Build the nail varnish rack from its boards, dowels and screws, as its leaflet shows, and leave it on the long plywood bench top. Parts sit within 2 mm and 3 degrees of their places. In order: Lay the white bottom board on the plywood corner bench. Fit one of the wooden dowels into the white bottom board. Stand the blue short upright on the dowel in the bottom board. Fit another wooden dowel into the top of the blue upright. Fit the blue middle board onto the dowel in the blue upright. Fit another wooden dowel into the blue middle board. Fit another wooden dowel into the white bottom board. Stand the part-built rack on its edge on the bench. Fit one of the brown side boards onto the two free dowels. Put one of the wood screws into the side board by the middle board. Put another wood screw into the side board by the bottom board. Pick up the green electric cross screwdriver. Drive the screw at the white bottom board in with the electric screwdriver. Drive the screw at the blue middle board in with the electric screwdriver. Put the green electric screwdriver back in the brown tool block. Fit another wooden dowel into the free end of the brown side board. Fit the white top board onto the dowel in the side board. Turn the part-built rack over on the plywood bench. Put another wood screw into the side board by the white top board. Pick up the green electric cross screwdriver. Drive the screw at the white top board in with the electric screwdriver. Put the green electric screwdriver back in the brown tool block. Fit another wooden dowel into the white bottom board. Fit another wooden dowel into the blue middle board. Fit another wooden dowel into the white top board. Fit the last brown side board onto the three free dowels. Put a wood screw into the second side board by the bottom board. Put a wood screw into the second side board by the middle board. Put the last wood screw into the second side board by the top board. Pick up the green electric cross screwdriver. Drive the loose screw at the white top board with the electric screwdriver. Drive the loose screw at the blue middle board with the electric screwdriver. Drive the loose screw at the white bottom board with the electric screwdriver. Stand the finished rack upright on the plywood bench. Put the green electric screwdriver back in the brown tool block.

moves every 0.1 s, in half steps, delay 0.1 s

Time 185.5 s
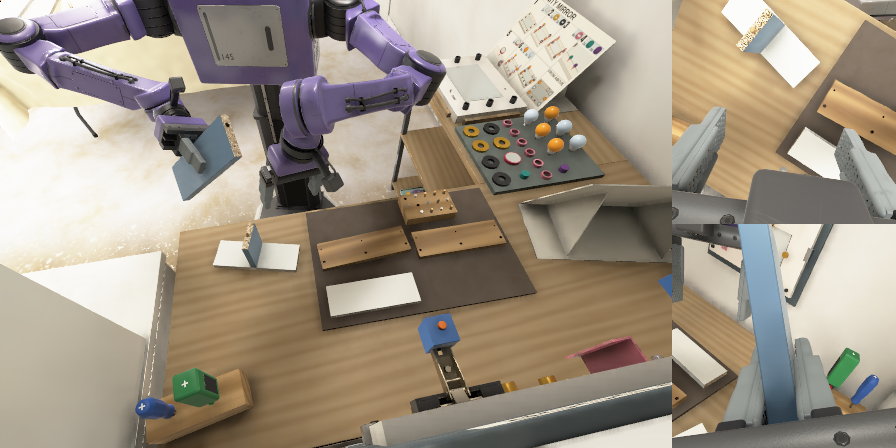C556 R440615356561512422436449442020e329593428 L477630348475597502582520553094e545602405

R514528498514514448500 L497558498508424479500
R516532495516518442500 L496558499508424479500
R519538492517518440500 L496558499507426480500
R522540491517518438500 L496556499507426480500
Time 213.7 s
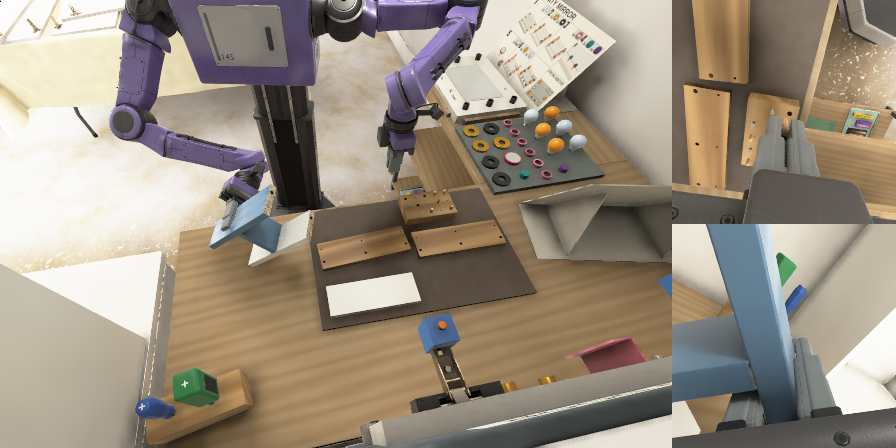C556 R438660348491500400430429506020e364643424 L533650388501600500484500599007e579593458

R511522498494498438500e516518512 L362438457
R513534500494498438500e519522514 L362440457
R514550501495498439500 L362442457
R514562501495500439500 L360444457
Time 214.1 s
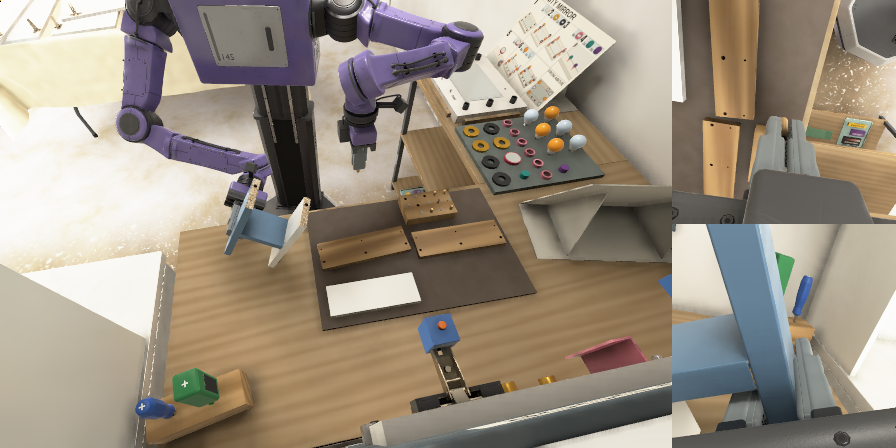C556 R440664347492500400410458508020e367645426 L511640380501600500484500599007e572602435

R514570501494500441500 L360446457
R514574501495500444500 L358450456
R510560503496498459500 L358454456
R506540502 L357458458
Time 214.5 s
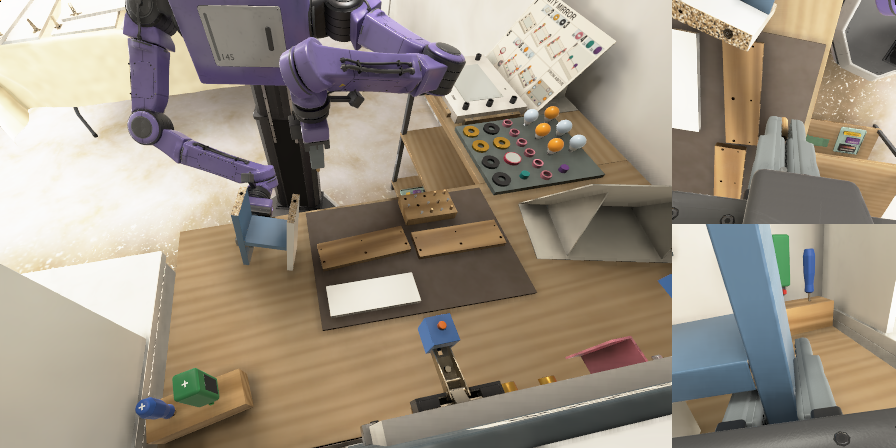C556 R443675347491500400401490509020e372649428 L487630372501600500484500599007e555602413

R500524503 L355464457499498502500
R499514502501500496500 L355474457
L361494456
L374516461
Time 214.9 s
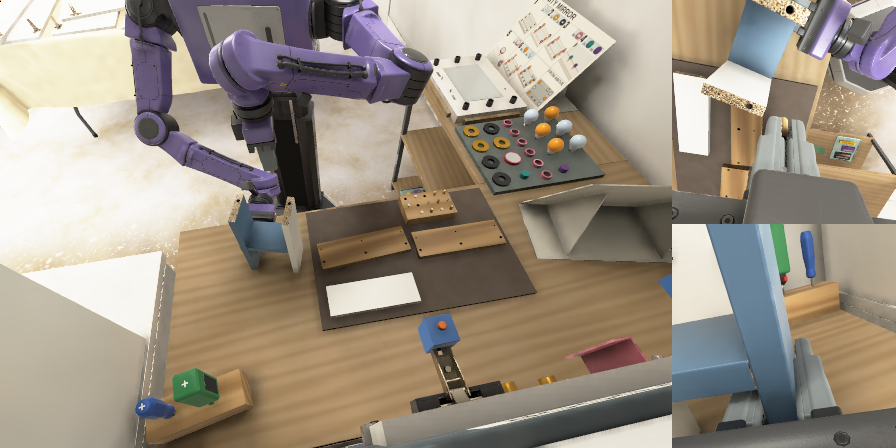C556 R443681347492500400400500508020e375650429 L463624364501600501483500599007e534597399

L407544471
L443562480
L474570491
L492564497
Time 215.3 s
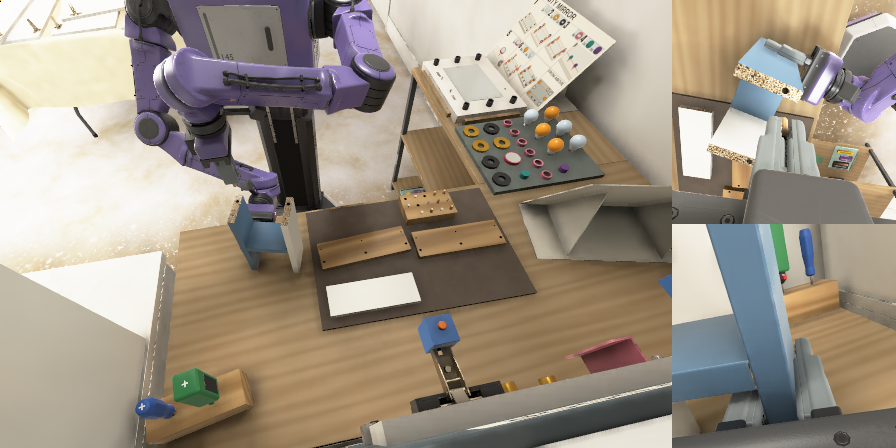C556 R443681347492500400400500508020e375650429 L445629359501600500483500599007e517598395

L500542500
hold
hold
L500502500
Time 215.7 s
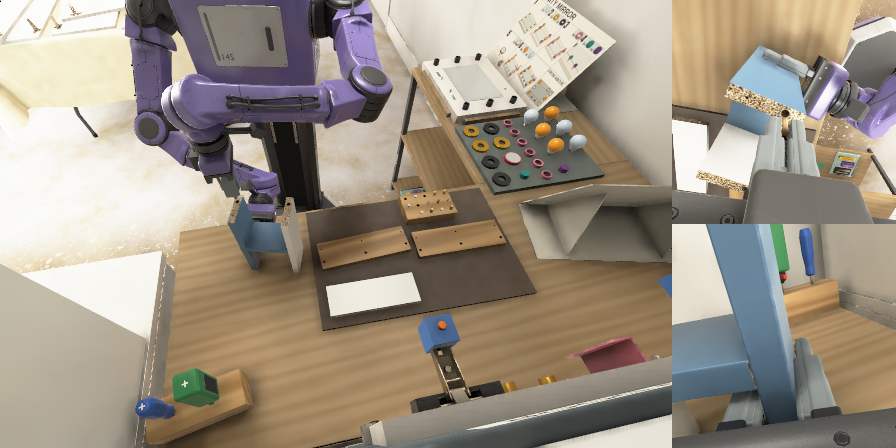C556 R443681347492500400400500508020e375650429 L444637358500600500483500599007e516603395

hold
hold
L502508501500502500500
L500516503
L500522503
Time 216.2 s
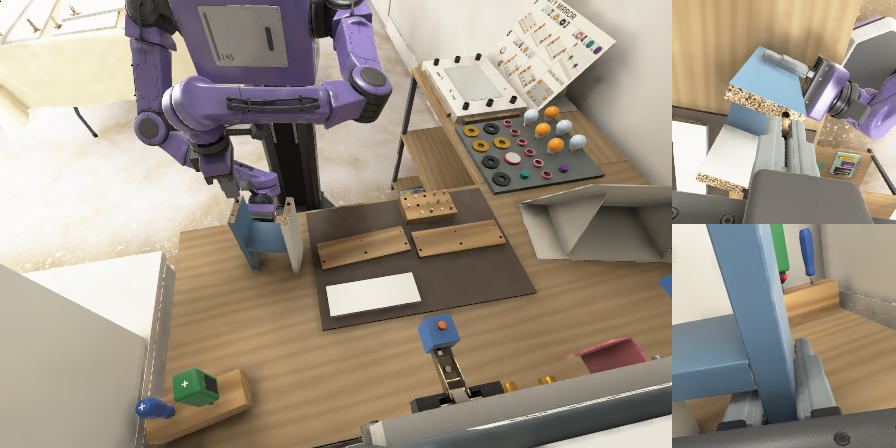C556 R443681347492500400400500508020e375650429 L444638358500600500484500599007e516604395

L499520502
L500514500
hold
hold
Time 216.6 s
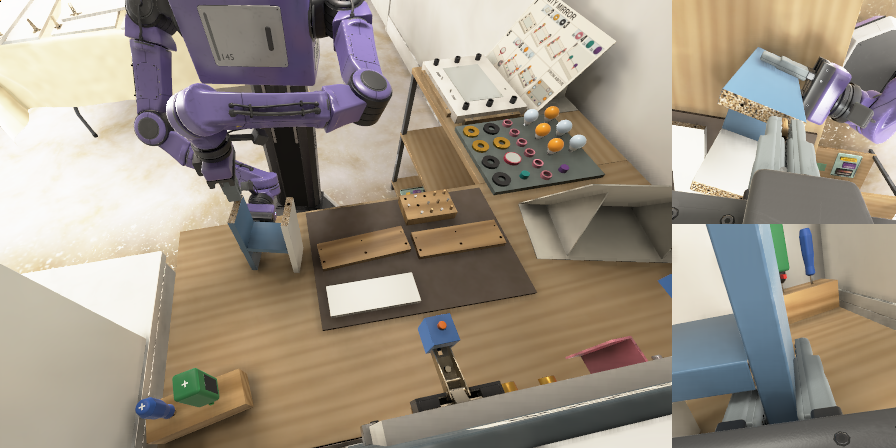C556 R443681347492501400400500508020e375650429 L444641359500600500484500599007e517606396

L500502500
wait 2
L500504500
L500506500
hold
L500506500
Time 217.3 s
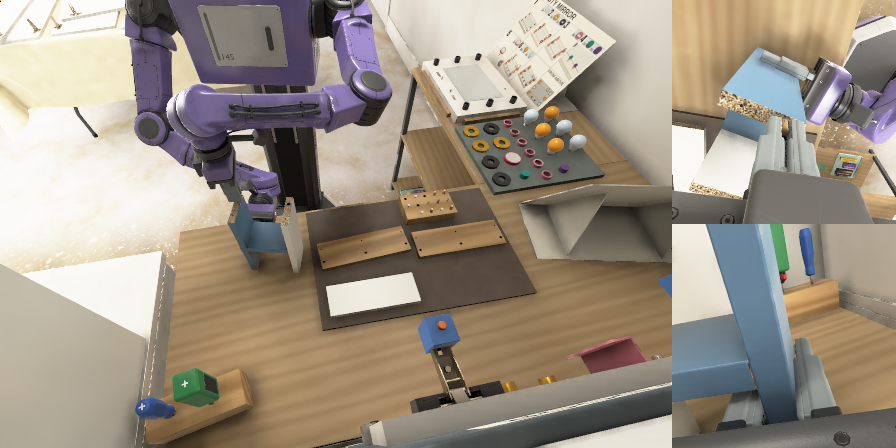C556 R443681347492500400400500508020e375650429 L444641359500600500484500599007e517606396

L500504500
L500502500500500500512
hold
hold
hold
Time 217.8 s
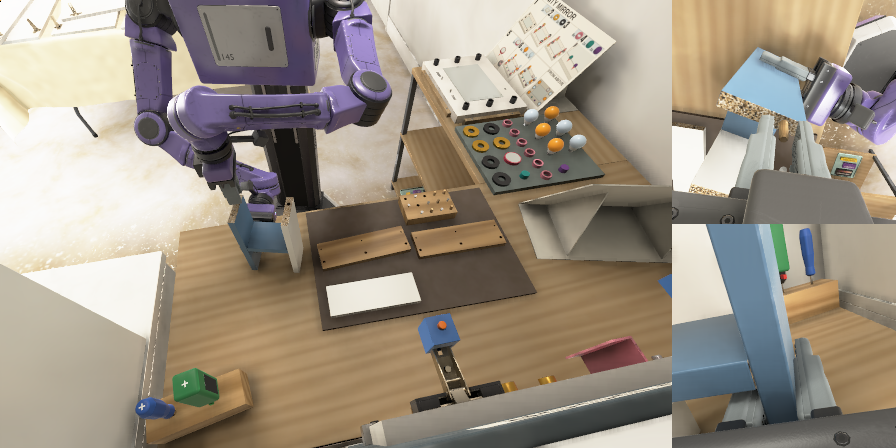C556 R443681347492500400400500508020e375650429 L444642359500600500484500599019e517606396

L502496501
L502486501
L500476503
L499476514
L495488526
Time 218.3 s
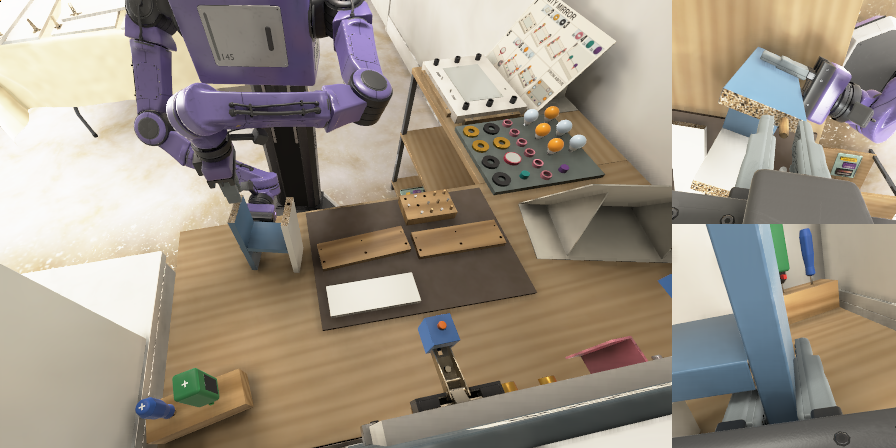C556 R443681347492500400400500508020e375650429 L444640359500600500484500599019e517605396

L496506525
L498520513
L499530504
L499534502
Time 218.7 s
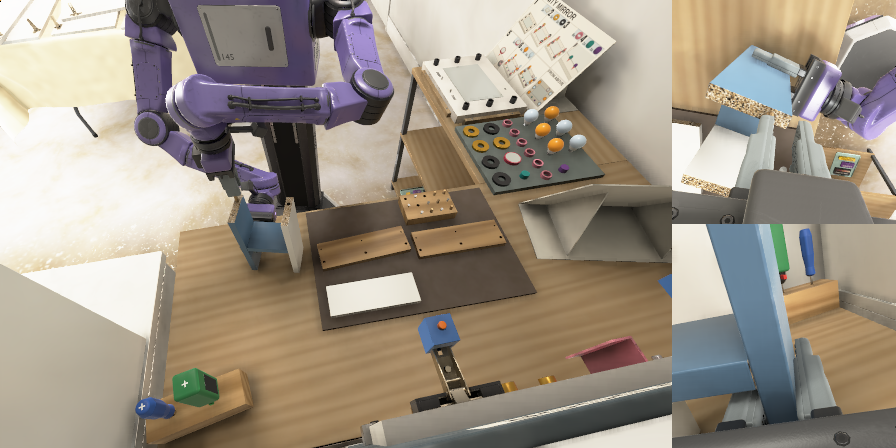C556 R443681347492500400400500508020e375650429 L444640362500600500484500599019e518606396

L500540500
L500540500
L500534500
hold
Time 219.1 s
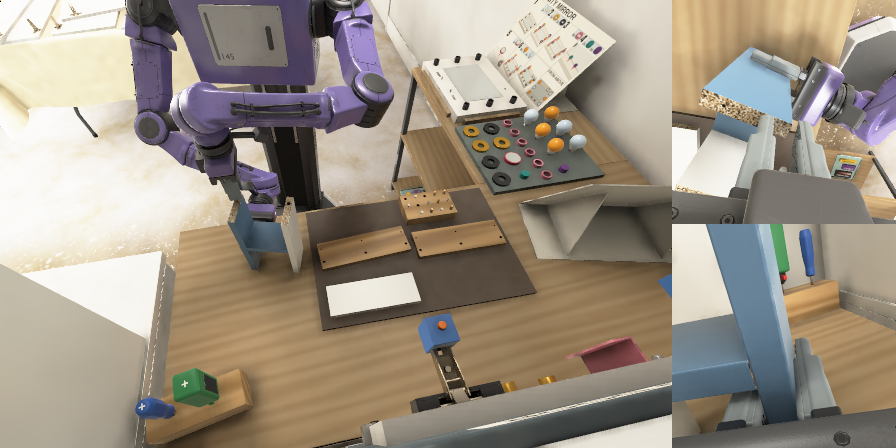C556 R443681347492500400400500508020e375650429 L444643362500600499484501599019e518608396

hold
hold
L501514498
L502498501
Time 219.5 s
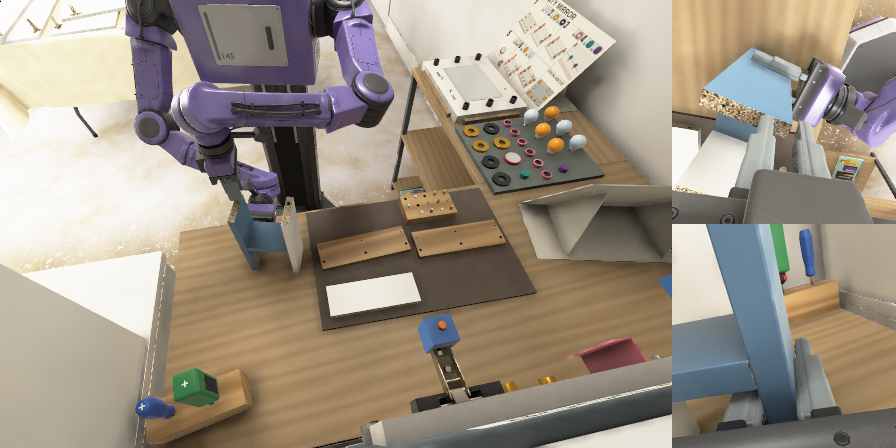C556 R443681347492500400400501508020e375650429 L444643362500600498484502599019e518608396

L503474500
R500502500 L506448502
L526426505
L554424511
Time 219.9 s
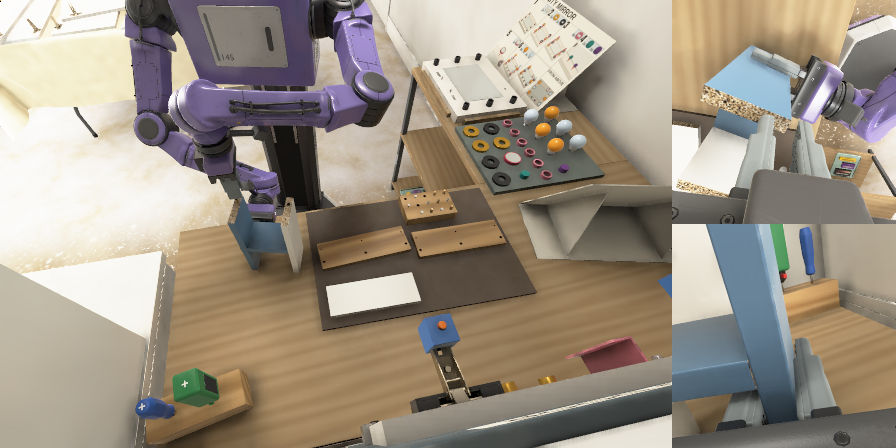C556 R443681347492501400400500508020e374650429 L444640362500600500484500599019e518606396

L594444515
L626470519
L648496523
L658512526
